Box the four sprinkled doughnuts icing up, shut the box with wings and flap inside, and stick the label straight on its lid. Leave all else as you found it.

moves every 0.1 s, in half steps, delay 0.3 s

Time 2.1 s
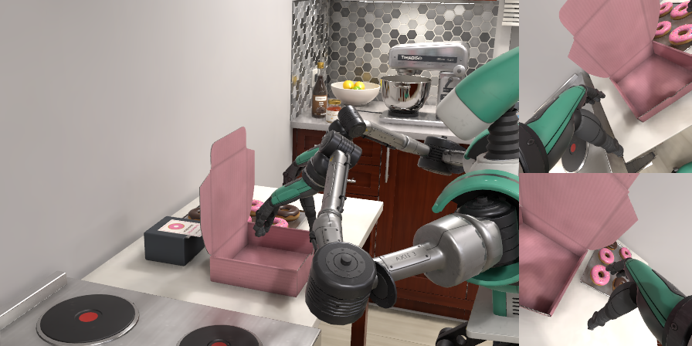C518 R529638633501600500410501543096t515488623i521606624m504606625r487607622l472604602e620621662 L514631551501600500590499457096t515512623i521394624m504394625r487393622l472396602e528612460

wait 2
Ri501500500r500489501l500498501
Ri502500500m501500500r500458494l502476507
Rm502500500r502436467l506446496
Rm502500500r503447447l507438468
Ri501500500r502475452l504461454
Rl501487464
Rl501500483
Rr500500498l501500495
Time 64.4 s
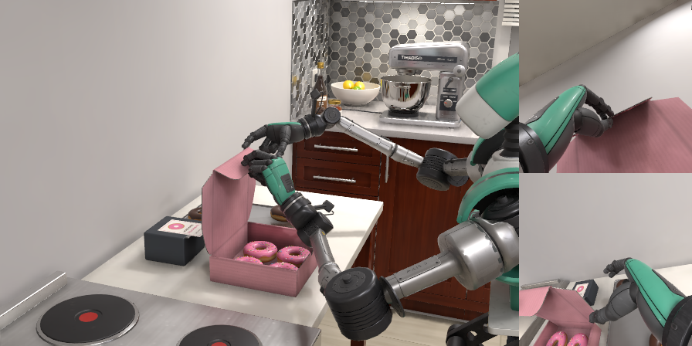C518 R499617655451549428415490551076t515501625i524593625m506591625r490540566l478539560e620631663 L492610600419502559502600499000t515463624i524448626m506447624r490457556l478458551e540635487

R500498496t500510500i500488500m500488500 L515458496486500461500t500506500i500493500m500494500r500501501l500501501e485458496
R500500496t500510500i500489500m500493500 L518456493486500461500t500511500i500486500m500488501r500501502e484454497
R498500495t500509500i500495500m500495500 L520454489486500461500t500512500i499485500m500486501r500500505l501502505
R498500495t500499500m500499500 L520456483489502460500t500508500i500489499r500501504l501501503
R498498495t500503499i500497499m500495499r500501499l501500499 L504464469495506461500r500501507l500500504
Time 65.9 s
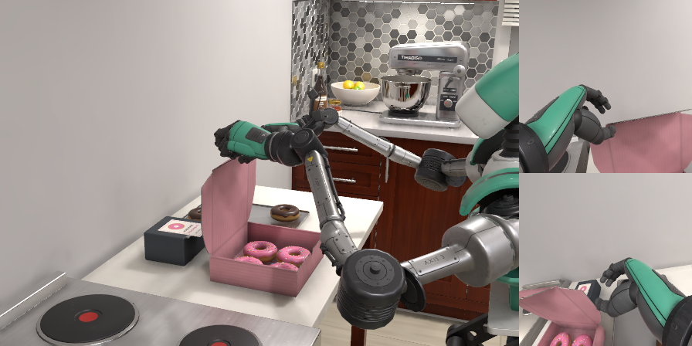C518 R497617651451549428415490551032t515523624i524570625m506570625r490540566l479539559e619631663 L482596574467563570581557487032t515477624i524430625m506430625r490460566l479461559e541617464

R498498495 L454542461517508466500
L455556468516510463500
R499500497 L456562475515510465500e503510497
R499500497 L461564479514508467500
L467558481514506471500
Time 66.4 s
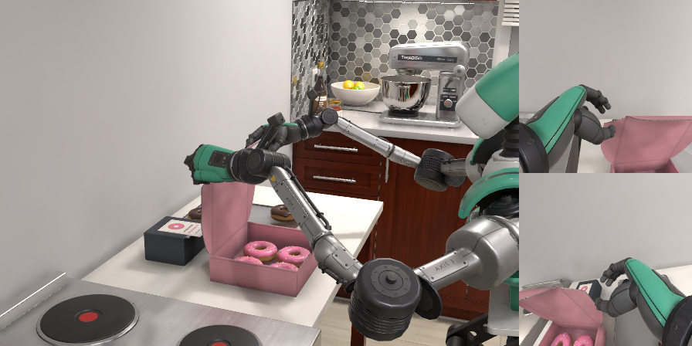C518 R497616650451549428415490551032t515524624i524570625m506571625r490540566l479539559e618631663 L471605564492559581595530487032t515477624i524430625m506430625r490460566l479461559e544618458

R501498498 L477544488509506478500
L484528491506504485500
hold
L498504499
hold
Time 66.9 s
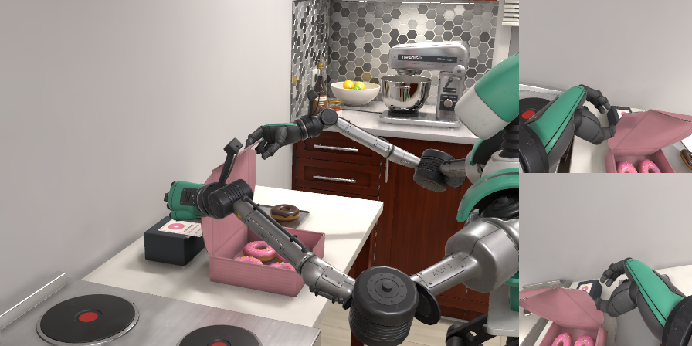C518 R496617650451549428415490551032t515524624i524570625m506571625r490540566l479539559e618631663 L464618560510550586598509483032t515477624i524430625m506430625r490460566l479461559e544622460

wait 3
R501502487499502502500t500505500i500496500m500495500 L509494508501498503500t500495500i500504500m500505500
R501504472500502504500 L518488519502498505500
R494504454t500505500i500496500 L524490536502498505500m500505500
R486500446t500505500i500496500m500495500 L523494549t500496500i500504500m500505500
R483500449i500496500m500495500 L518496549t500496500i500504500m500505500
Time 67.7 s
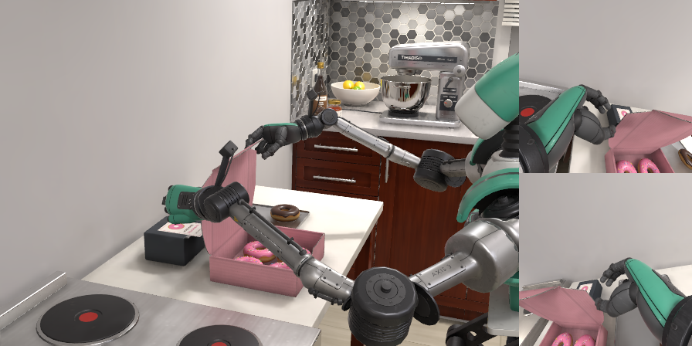C518 R496617647450549429415489552026t515527625i524568625m506567625r490540566l479539559e619632663 L465617562509549587598511484026t515473624i524432625m506433625r490460566l479461559e544622460

R485500463t499504500i500496500m500495500 L512498538t500496500m500505500
R493498482t499504500i500495500m500495500 L507500520t500496500i500504500m500505500
Rt500505500i500495500m500495500 Lt500496500i500504500m500505500
Rt500505500i500495500m500495500 Lt500496500i500504500m500505500
Rt500505500i500495500m500495500 Lt500496500i500504500m500505500
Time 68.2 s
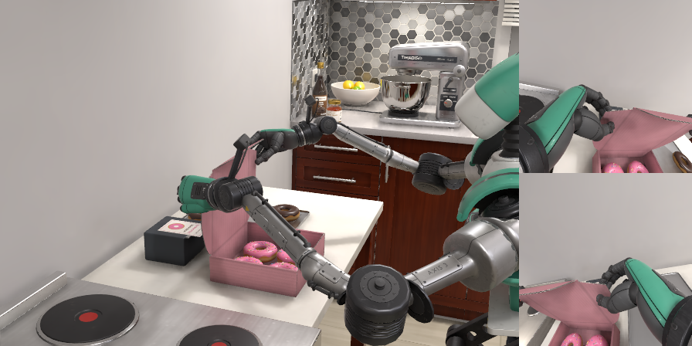C518 R493617637449548429415488552015t515532625i524563625m506561625r490540566l479539559e616633661 L469617571508549587598512485015t515468624i524437625m506440625r490460566l479461559e542623464

R500500500t500505500i500495500m500495500 Lt500496500i500504500m500505500
Rt500505500i500495500m500495500 Lt500496500i500504500m500505499
Rt500500499i500495500 Lt500496500i500505500m500501499
R501500498500502500500t500505498i499499499m500498498 Li500505500
R503500497498506499500t501511496i499497498m500496497r500501498l500500498 L503500499501496498500t500501500i500505500
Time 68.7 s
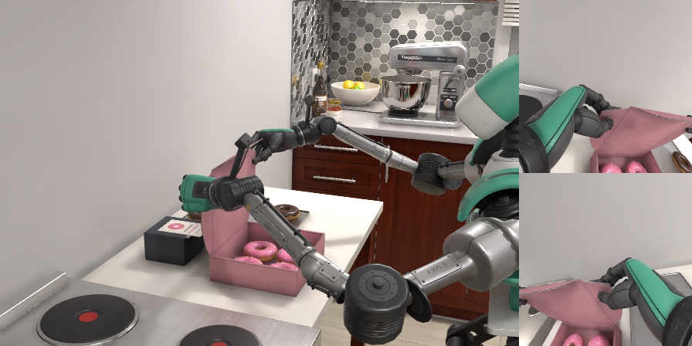C518 R493617637449548429415488552001t515538625i524555625m506554626r490540566l479539559e616633661 L469616571508549587598512485003t515463624i524443625m506446626r490460566l479461559e542623464

R506500496496510498500t501517494i498496497m499494496r500500497 L507500499502490496500t500496499i499501500m500504499
R509500495496516494500i499495498l501500497 L512500498501482494500t501490496i498503498m500507497r500500498l500499498
R512500492495524491500t502514495r500500497 L518500499499476491500t501484494i498504497m499508496r500500497l501500497
R516500489493532491500m500492496r500500497l501501498 L520500500498470488500i499505497m499508496e503494493
R517502486491536492500r500500497l500500498 L522500501501466487500i499505498m499509496r500500497l501499498e501498498
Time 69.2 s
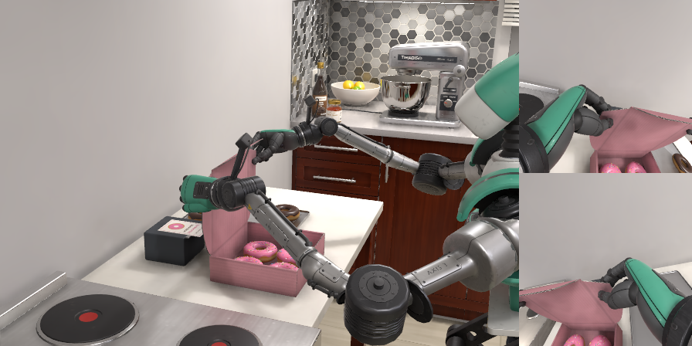C518 R494617636446548431418489556000t515540624i523553625m506553625r490540564l479540558e617634661 L469616571505548588599510489000t515461625i524447626m506447625r490460566l479461559e543623463

R519502482489536491500r500500497l500500498 L523500501504464486500t502487496r500500497l501499498e498502506
R518502479488536493500 L526500505506464487500l500500498
R515502476486536496500m498490495r500501497l500501498 L528502510507464488500m499511495r500500497l500500498
R514502471486536498500e483514484 L529502513508464491500
R516504468485534500500 L533504514510464491500t504489496m498512494r500499497l500499498
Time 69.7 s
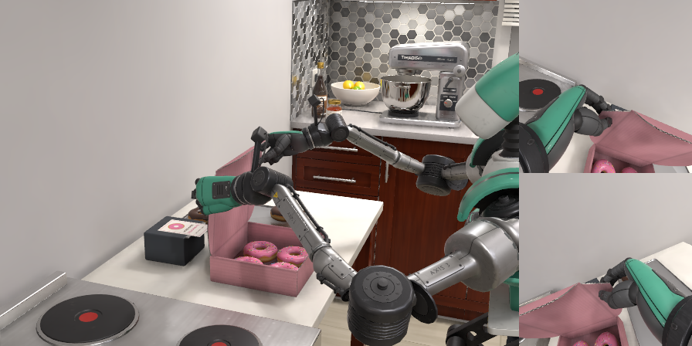C518 R498617635432548445437500578000t514541624i523552625m508555626r491540560l479540554e619636661 L473617570485548586598500518000t514459624i523448624m507445626r490459561l479460555e543623462

R514506467486534503500t503511496m499489495r499501498l500501498 L534504517514466493500
R514508467486534507500 L534506517517466496500
R515510465487534510500 L532508516518466499500r500499498l500499498
R515512465486534512500t502513495m499491496r500502499 L532510516517466501500
R515514465487532514500 L533512514518468503500
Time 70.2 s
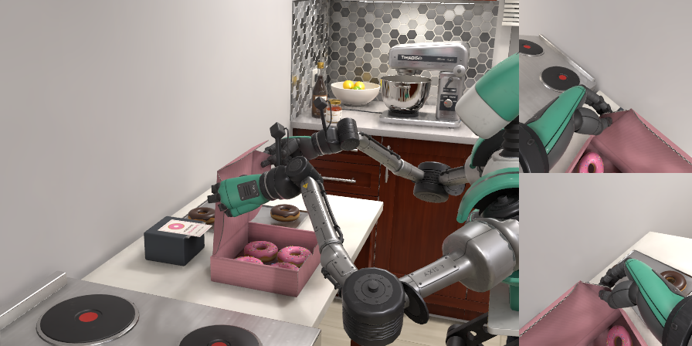C518 R502618629415540467468511594000t515541624i524553625m507554625r490541557l478541551e614641656 L480617572458541581586489550000t514459624i523447625m506446626r490459558l479459552e541628470

R520520463488530517500e485530465 L540518513521470507500t503487495m500509496r499499499
R529526458489526519500e497532471 L548526510522474509500
R543538460493514521500e524538484 L558538501519486512500e526562516
R553550464498502519500 L564548493514498513500e547580492
R555562469502492516500t503512496e578550496 L562560487510508513500e561582470
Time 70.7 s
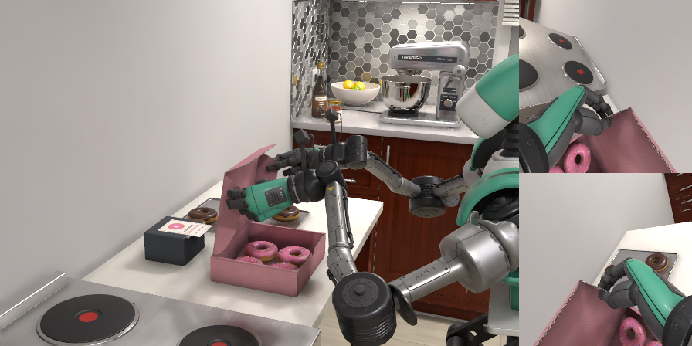C518 R507620623404524490495518598000t515541624i524553625m508556625r490543556l478542551e611648648 L489620573434525571569482570000t515460624i523447625m507445626r490458556l478459551e541635479

R551570472504488515500e592556487 L556566487506512516500i499505498m498513494r500499500e569570456
R545578476508486512500e604556481 L548576486502514516500e575560447
R538580482510486511500e605544480 L541578490500514515500e579550447
R530578485511486509500e598534475 L534576493498514514500t505488496e577542453
R524574489511486509500t506512496m497486493e586528472 L527572494496514514500e571534461
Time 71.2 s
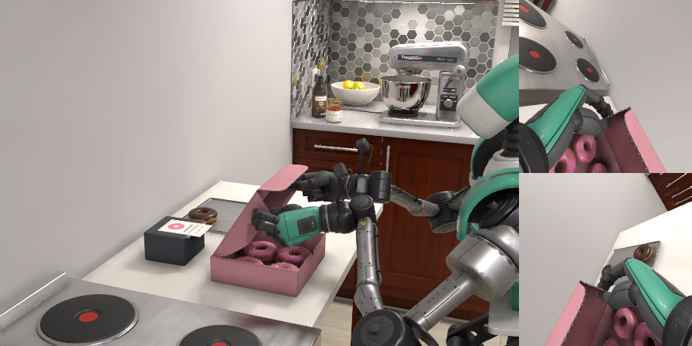C518 R522633617401508489490513599000t514541624i524554625m508558627r490543556l478542551e630660646 L503633567433508573572487568000t513459624i524446625m506443627r490457556l478458551e556653471

R516558494508490506500e564518477 L517558496496510509500e554524471
R508540497504492502500e540510487 L510540498496508505500e536514483
R503522499501494498500e521502496 L504522502t506485495m499515492
hold
L501508503
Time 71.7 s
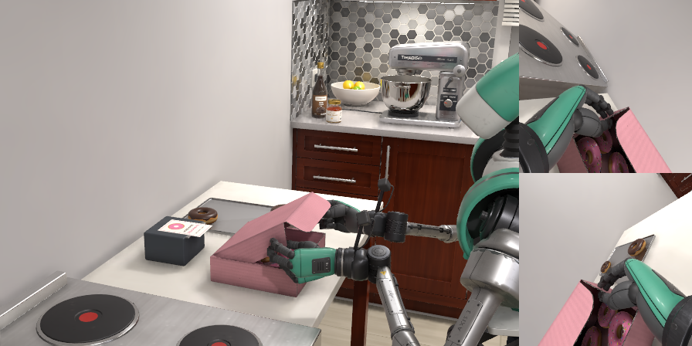C518 R527646615401500484484503599004t515537625i524555626m507558627r490543556l478542551e648667639 L509646565437501578578497563003t514462624i524445625m506443627r490457556l478458551e571661463

hold
R500500500500500500500 L501506503
Rt504516495i498494498m498485493
hold
Lt502485495
